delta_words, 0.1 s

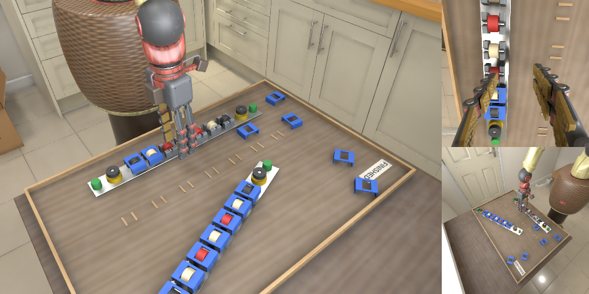R -111 524 600, 0 100 0, 68 1 -74, 59. Base. Camera 599, -1 67 74, 100 2 0

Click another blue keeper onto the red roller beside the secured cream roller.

R right 61 up 1 ccw 5 B500500500
